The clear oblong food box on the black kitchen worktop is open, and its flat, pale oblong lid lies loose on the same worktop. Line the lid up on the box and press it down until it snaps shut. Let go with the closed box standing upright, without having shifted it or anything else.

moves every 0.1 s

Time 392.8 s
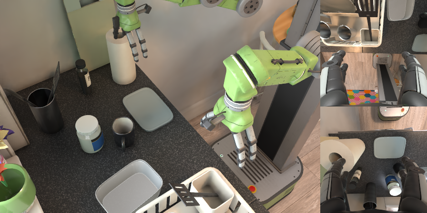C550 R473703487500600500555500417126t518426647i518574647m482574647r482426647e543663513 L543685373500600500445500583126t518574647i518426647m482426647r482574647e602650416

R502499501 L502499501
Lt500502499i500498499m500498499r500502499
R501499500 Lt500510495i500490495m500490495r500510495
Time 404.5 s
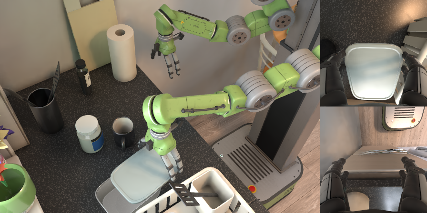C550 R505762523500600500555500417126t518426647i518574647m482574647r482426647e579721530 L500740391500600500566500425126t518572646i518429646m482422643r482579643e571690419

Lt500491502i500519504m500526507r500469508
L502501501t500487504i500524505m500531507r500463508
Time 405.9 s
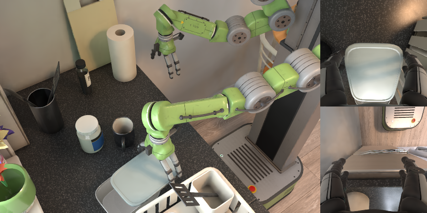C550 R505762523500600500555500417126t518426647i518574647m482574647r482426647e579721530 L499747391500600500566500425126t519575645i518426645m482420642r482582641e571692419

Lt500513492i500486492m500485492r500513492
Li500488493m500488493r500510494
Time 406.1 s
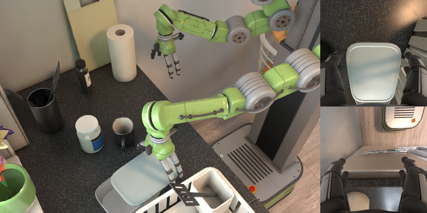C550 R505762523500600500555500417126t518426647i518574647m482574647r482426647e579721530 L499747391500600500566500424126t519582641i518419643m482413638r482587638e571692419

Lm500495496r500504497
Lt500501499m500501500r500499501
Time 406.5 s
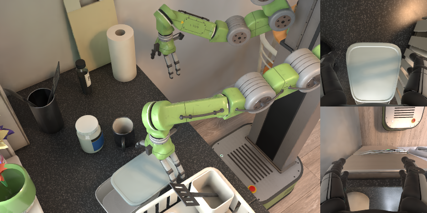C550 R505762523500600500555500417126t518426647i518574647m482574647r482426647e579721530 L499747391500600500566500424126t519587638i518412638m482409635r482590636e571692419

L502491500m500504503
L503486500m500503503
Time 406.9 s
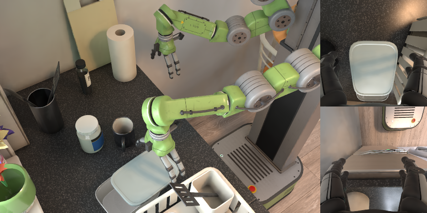C550 R505762523500600500555500417126t518426647i518574647m482574647r482426647e579721530 L499741391500600500566500424126t519587638i518412638m482412638r482588638e571690419

L502489501
hold
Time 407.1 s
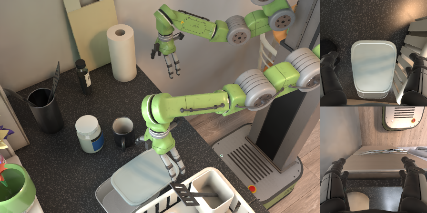C550 R505762523500600500555500417126t518426647i518574647m482574647r482426647e579721530 L499739391500600500566500424126t519587638i518412638m482412638r482588638e571689419

hold
L505500502497500504500i500502502m500503502r500499501
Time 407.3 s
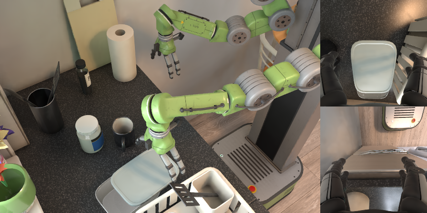C550 R505762523500600500555500417126t518426647i518574647m482574647r482426647e579721530 L499739391499600499566500424126t519587638i518412638m482412638r482588638e571689419

L509499505493500509500t500495504i500508505m500508505r500493505
L512500508491500511500t500490507i500513508m500513508r500488508
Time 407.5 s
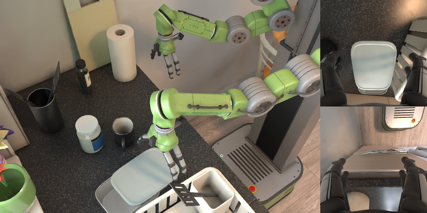C550 R505762523500600500555500417126t518426647i518574647m482574647r482426647e579721530 L501739392491599493566500424126t519585640i518416641m482416641r482585640e574699421

L513499509489500513500t500490507i500514507m500513507r500488508
L514500509488500513500t500490505i500513504m500512504r500487505
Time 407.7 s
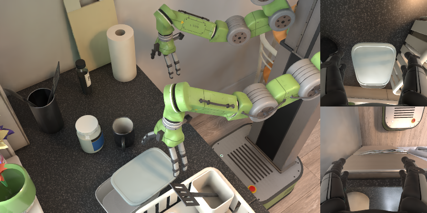C550 R505762523500600500555500417126t518426647i518574647m482574647r482426647e579721530 L503739394481597485565501424126t519578645i518425645m482425646r482577645e579710425

L514501509488500513500t500491503i500512502m500512502r500486502
L513502509488500514500t500492502i500511501m500511501r500487501
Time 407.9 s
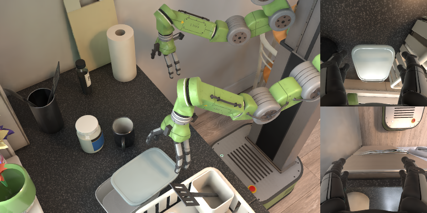C550 R505762523500600500555500417126t518426647i518574647m482574647r482426647e579721530 L506739396471593476565501424123t519572647i518432647m482432647r482568647e585720429

L512505509488500514500t500494501i500511500m500511500r500489500
L511511507489500512500t500495500i500505500m500504500r500496500
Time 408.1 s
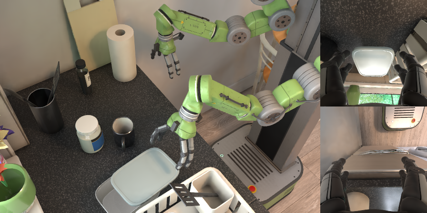C550 R505762523500600500555500417126t518426647i518574647m482574647r482426647e579721530 L508741398462587468565501424113t519568647i518439647m482439647r482562647e592728433

L509516506491500509500t500493500i500504500m500504500r500496500
L503517502495500506500m500501500r500499500
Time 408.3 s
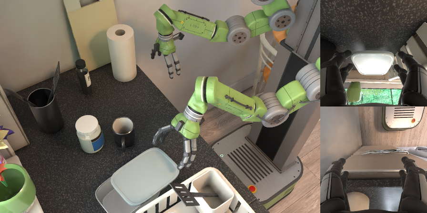C550 R505762523500600500555500417126t518426647i518574647m482574647r482426647e579721530 L509744399457582463565500424108t519564647i518440647m482440647r482560647e598734437

L497515497t500495501i500514501m500514501r500486501
L493508492t500500499i500501500m500501500r500499500
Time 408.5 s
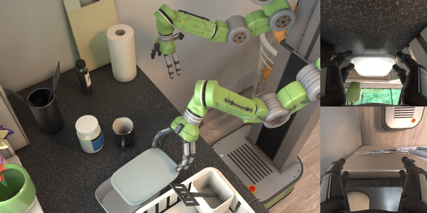C550 R505762523500600500555500417126t518426647i518574647m482574647r482426647e579721530 L507747398456582463565500424099t519561648i518446647m482446648r482555647e599736437

L490502490t500497500i500501500m500500499r500499500
L489497489t500497499i500494499m500494499r500505499
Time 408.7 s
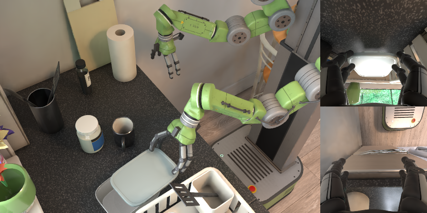C550 R505762523500600500555500417126t518426647i518574647m482574647r482426647e579721530 L505748395456582463565500424100t519561647i518444647m482444647r482556647e598735436

L489497489
L489496489
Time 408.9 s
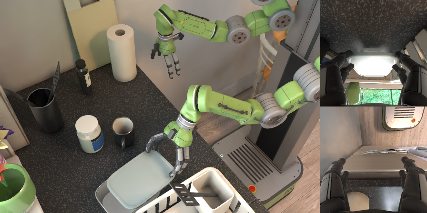C550 R505762523500600500555500417126t518426647i518574647m482574647r482426647e579721530 L502747393456582463565500424100t519558647i518442647m482442647r482558647e595733435

L489496489
L489497489
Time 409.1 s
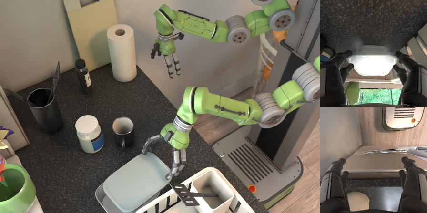C550 R505762523500600500555500417126t518426647i518574647m482574647r482426647e579721530 L499746390456582463565500424100t519558647i518442647m482441647r482558647e593731433

L489497489
L492497492
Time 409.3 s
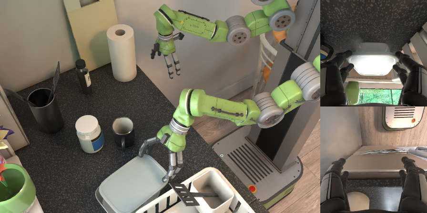C550 R505762523500600500555500417126t518426647i518574647m482574647r482426647e579721530 L496746388456582463565500424100t519558647i518442647m482441647r482558647e591729432

L495498494
L496499496
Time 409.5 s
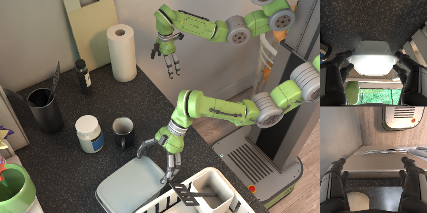C550 R505762523500600500555500417126t518426647i518574647m482574647r482426647e579721530 L495746387456582463565500424100t519558647i518442647m482441647r482558647e590728431

L496498496
hold
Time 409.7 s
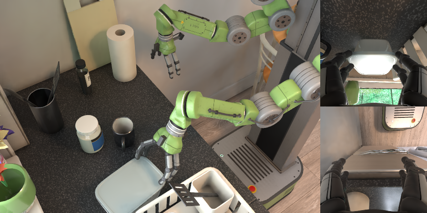C550 R505762523500600500555500417126t518426647i518574647m482574647r482426647e579721530 L494746386456582463565500424100t519558647i518442647m482441647r482558647e589727431

hold
hold
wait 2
